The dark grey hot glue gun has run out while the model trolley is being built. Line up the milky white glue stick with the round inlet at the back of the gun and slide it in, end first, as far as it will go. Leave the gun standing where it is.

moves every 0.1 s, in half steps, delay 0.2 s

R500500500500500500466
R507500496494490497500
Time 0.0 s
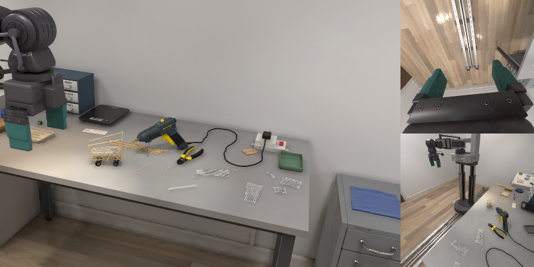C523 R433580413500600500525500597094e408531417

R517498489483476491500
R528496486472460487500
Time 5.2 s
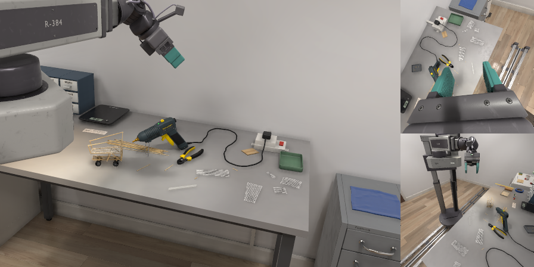C523 R488566530565572523533500406060e446531495

hold
hold
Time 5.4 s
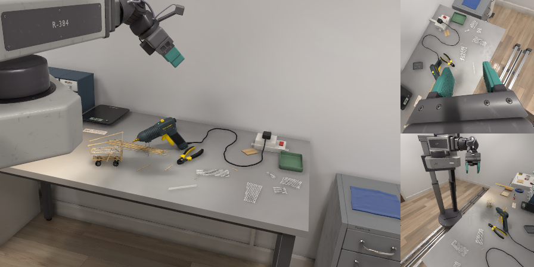C523 R488566531565572525536500407060e447531496

hold
hold
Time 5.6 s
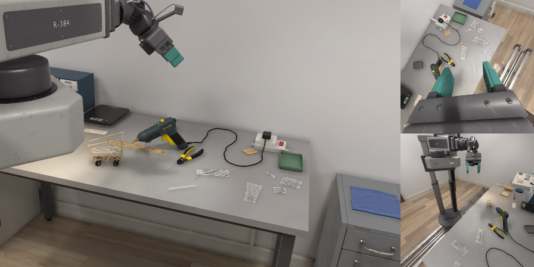C523 R487566531565572525537500407060e447531496

hold
R500502500
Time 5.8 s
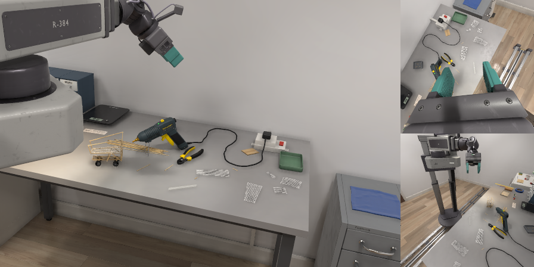C523 R487566531565572525536500407060e447531496

R500508500
R500516500e500516500
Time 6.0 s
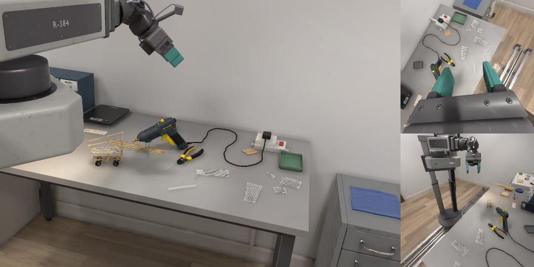C523 R487566531565572525536500407060e447531496

R500522500e500522500
R500528500e500528500
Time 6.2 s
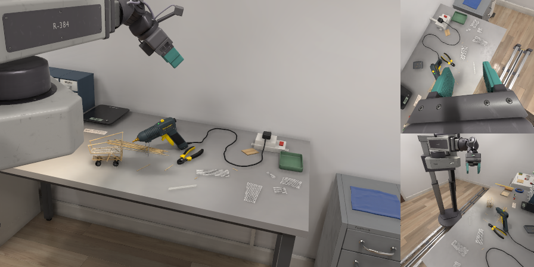C523 R487567531565572525537500407060e447531496

R500536500e500536500
R500542500e500542500
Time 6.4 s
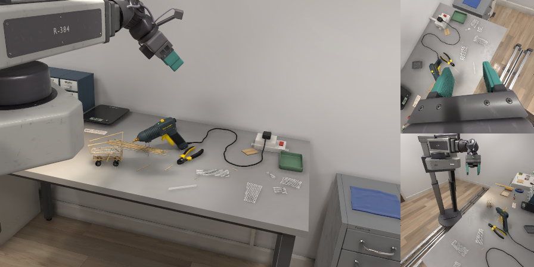C523 R487569531565572525537500407060e447534496

R500548500e501544501
R500554500e503546503
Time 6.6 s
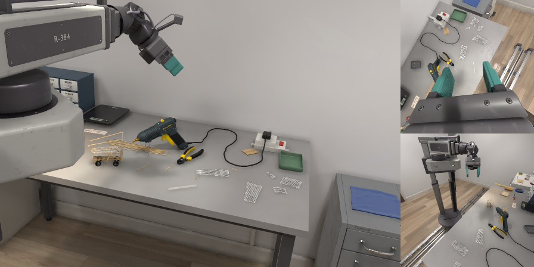C523 R487573531565572525537500407060e447537495

R500560500e504546502
R500556500e503546503
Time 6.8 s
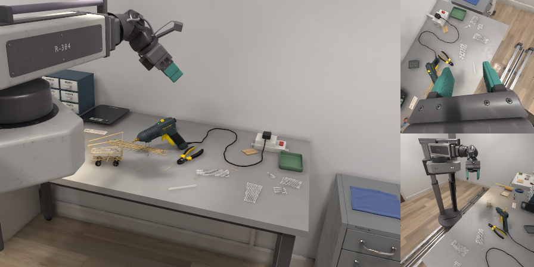C523 R487578531564572525537500407060e447542496

R500554500e501546501
R500556500e501546501
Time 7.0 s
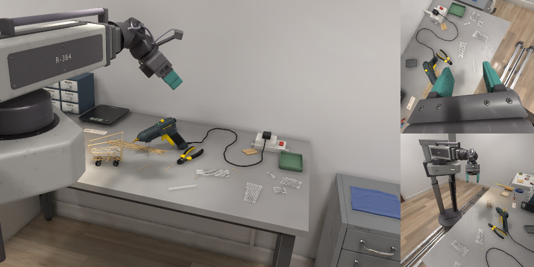C523 R487584531563573525537500407060e448547496

R500554500e500546500
R500556500e501546501
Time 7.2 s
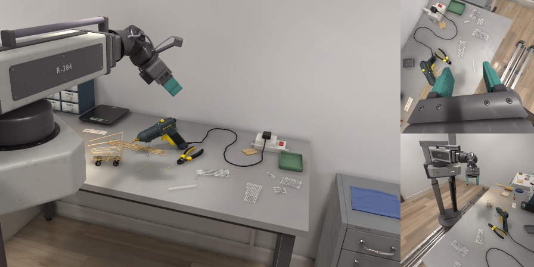C523 R487589531563573525537500407060e448552496

R500554500e500546500
R500554500e500546500
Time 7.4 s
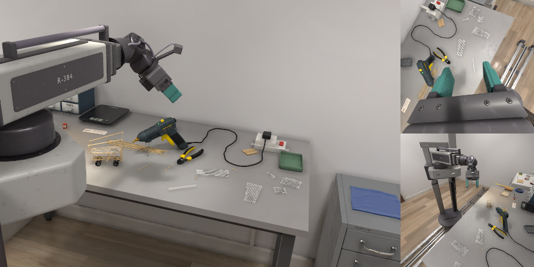C523 R487594531563573525537500407060e448557496

R500554500e500546500
R500554500e501546501
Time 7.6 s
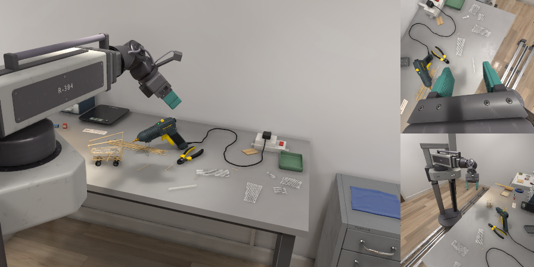C523 R487599531563573525537500407060e448562496

R500556500e501546501
R500552500e500546500
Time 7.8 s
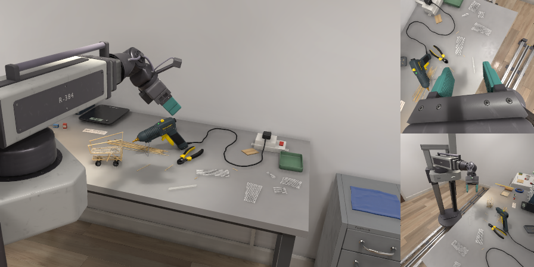C523 R487604531563573525537500407060e448567496

R500552500e500546500
R500554500e500546500
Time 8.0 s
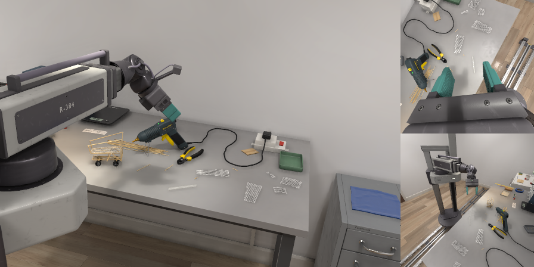C523 R487609531563573525537500407060e448572496

R500556500e501546501
R500556500e501546501
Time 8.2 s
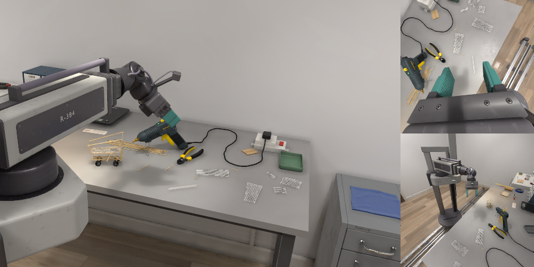C523 R487614531563573525537500407060e448577496

R500552500e500546500
R500552500e500546500
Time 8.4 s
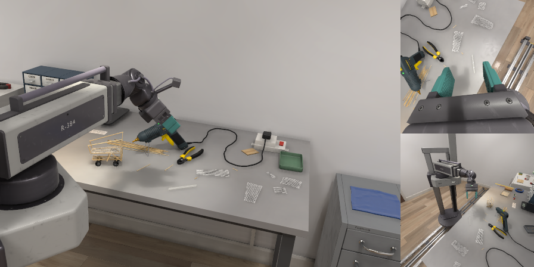C523 R487619531563573525537500407060e448582496

R500554500e500546500
R500554500e500546500
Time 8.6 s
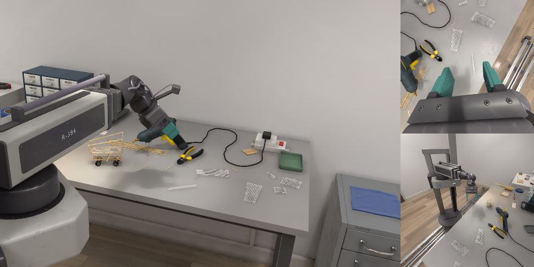C523 R487624531564573525537500407060e448587496

R500552500e500546500
R500556500e501546501
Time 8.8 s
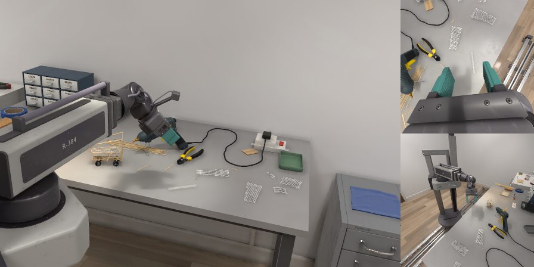C523 R487629531563573525537500407060e448592496

R500554500e500546500
R500554500e500546500
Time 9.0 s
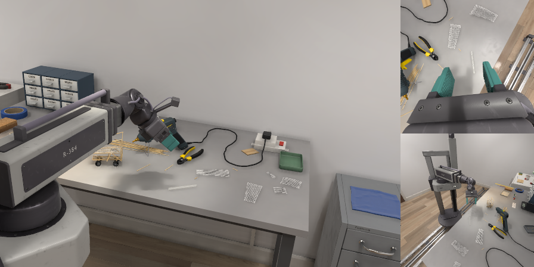C523 R487634531563573525537500407060e448597496

R500554500e500546500
R500554500e500546500
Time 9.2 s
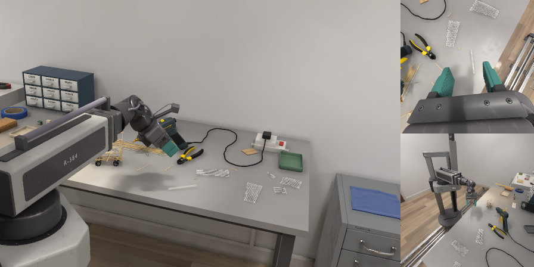C523 R487639531563573525537500407060e448602496

R500552500e500546500
R500556500e500546500
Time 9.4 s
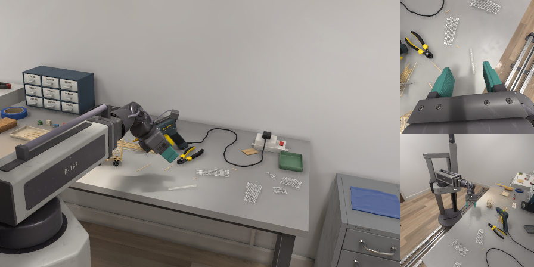C523 R487644531563573525537500407060e448607496

R500554500e500546500
R500554500e500546500
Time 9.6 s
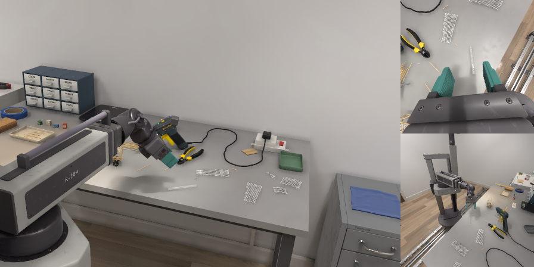C523 R487649531563573525537500407060e448612496

R500552500e500546500
R500548500e499546499
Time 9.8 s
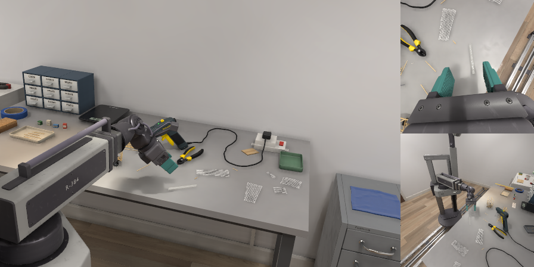C523 R487654531563573525537500407060e448617496

R500542500e496546498
R500534500e496538498
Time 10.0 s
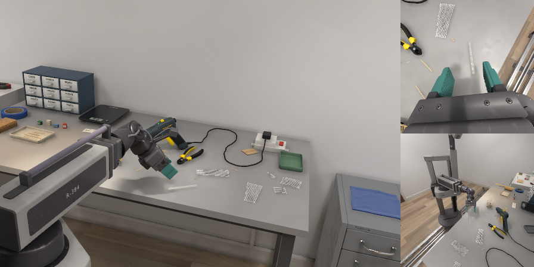C523 R487659531564573525537500407060e448622496

R500524500e499524499
R500514500e500514500
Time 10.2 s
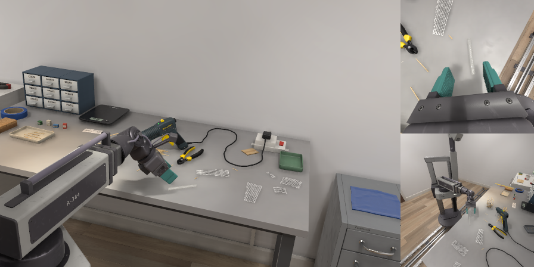C523 R487663531565572525536500407060e447627496

R500508500e500508500
hold
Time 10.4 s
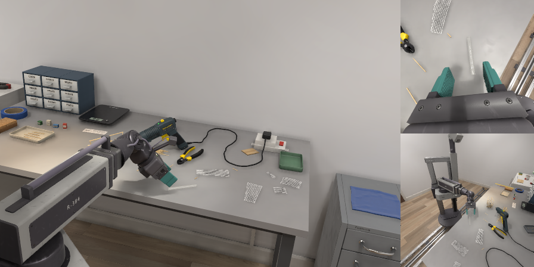C523 R487665531565572525537500407060e447630496

hold
hold
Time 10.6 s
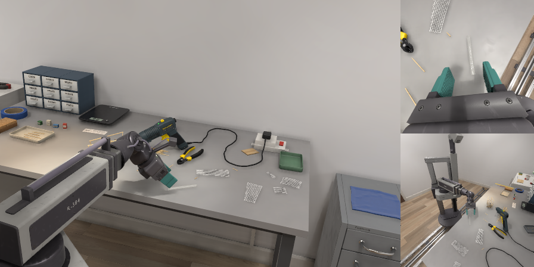C523 R487666531565572525537500407060e447631496

R500502500499500501478
R504504499498500504500
R507508499497502506474
R509508498498502507500
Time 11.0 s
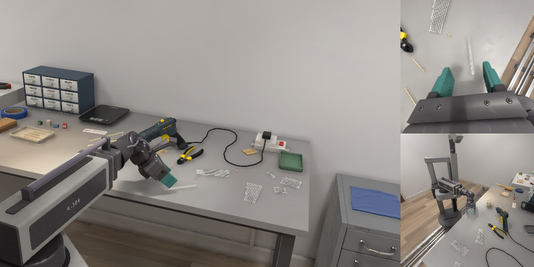C523 R487666531564572525537500407060e447631496

R509508498498502507470
R509508498497500506500
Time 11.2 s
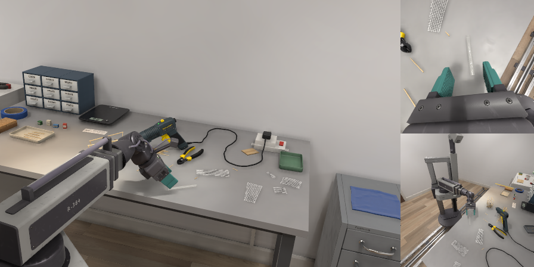C523 R488667531563574524536500407060e449631496

R507508499495500507485
R507510499497502508500
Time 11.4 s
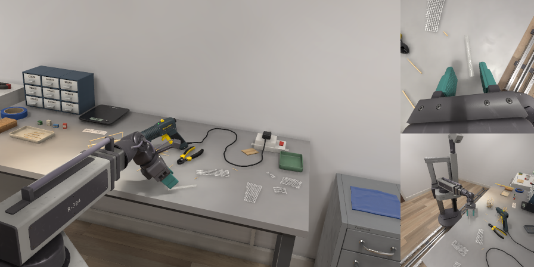C523 R489668531561575523535500406043e450631496

R507510499497502508496
R507508499497500508500
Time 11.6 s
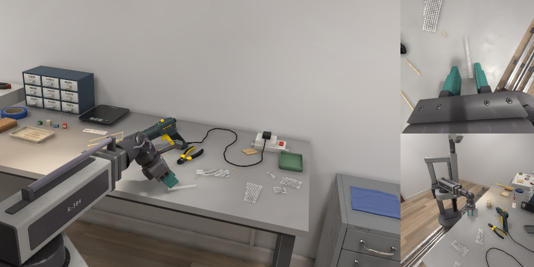C523 R490668531560577522536500407028e451631497

R507508499497500508500
R506510500498500510500
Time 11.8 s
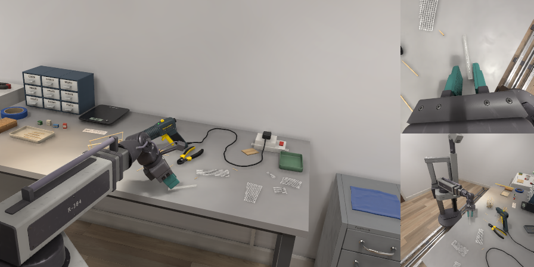C523 R490669531557579521535500406024e453631497

R506510500498500510500
R503508500497500508500
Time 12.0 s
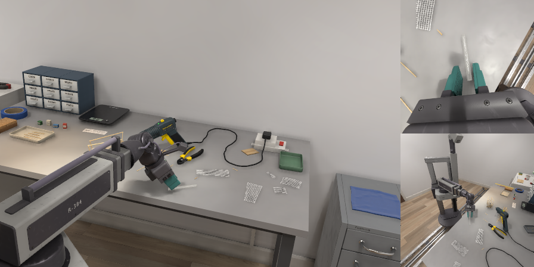C523 R491670531555581520535500406024e454631498

R501506499497500506497
R500504500498502504500
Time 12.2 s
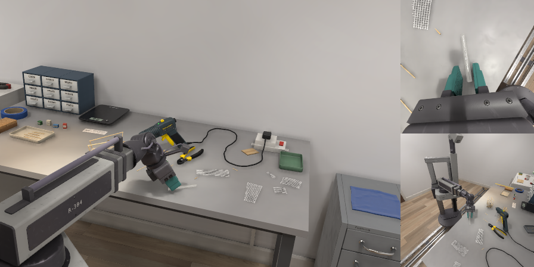C523 R492671531552583520535500406024e456631498

R500504500498500504500
R500504500498500504500
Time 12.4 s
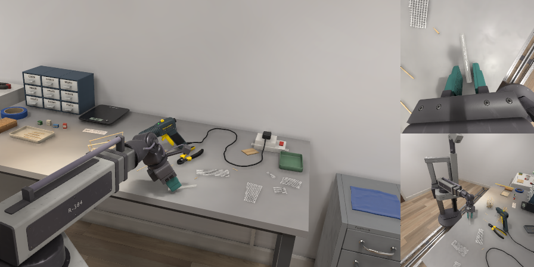C523 R492672531550585519535500406024e457631499

hold
R500502500500500503500
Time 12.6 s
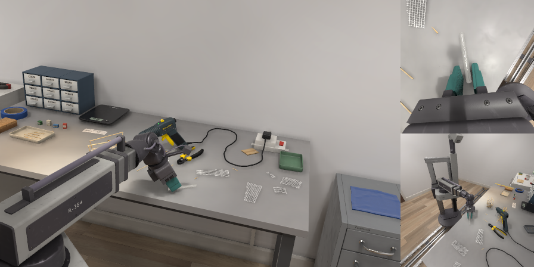C523 R492672531549585518535500406021e458631499

R501502501498500504500
R501502501
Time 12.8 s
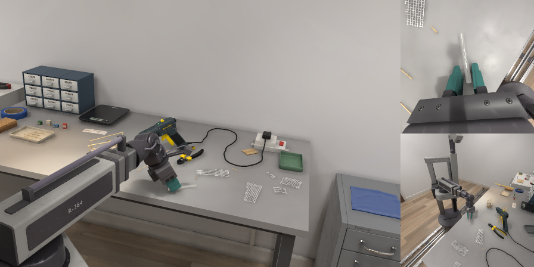C523 R492673531548586518535500406021e458631499

R500504500
R499504499500500503500
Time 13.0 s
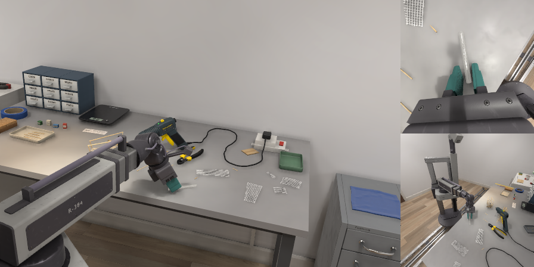C523 R492673531547587517535500406021e459631500

R500504500498500504500
R500502500500500500500
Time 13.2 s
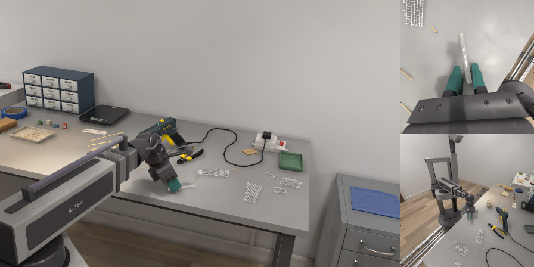C523 R492673531546587517535500406021e459631500

hold
R500502500500500500500
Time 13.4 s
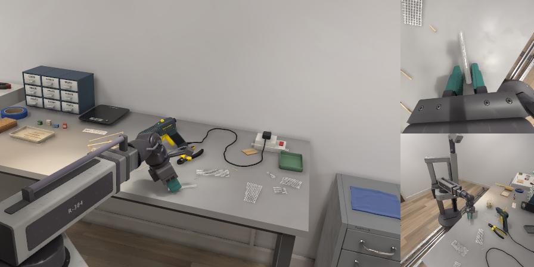C523 R492673531545588517535500406021e459631500

hold
hold
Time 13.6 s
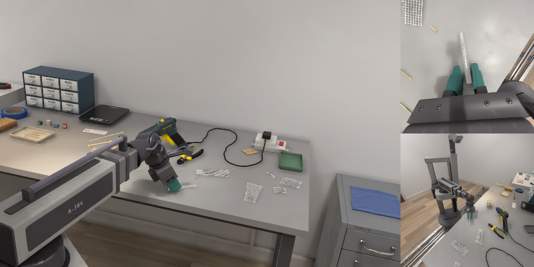C523 R492673531546587517535500406021e459631500

hold
hold
R500502500500500500479
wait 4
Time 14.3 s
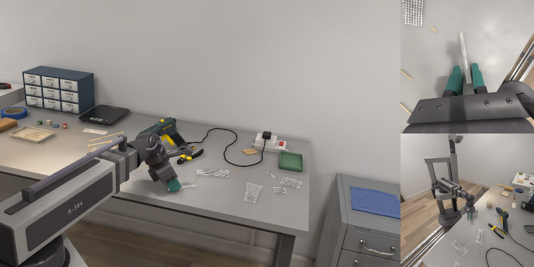C523 R492673531547587517535500406021e459631500

hold
hold
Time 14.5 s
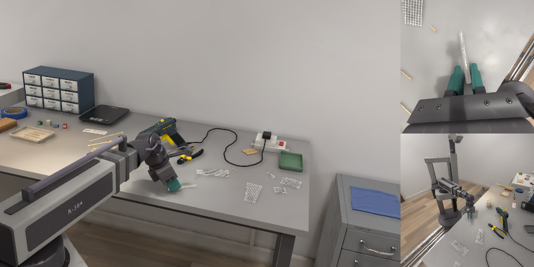C523 R492673531546587517535500406012e459631500

hold
hold
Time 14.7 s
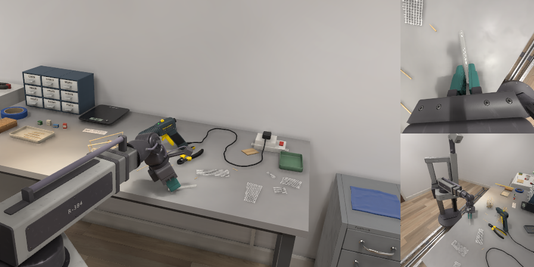C523 R492673531546587517535500406010e459631500

hold
R500498500
R500488500e500486500
R500474500e501472501
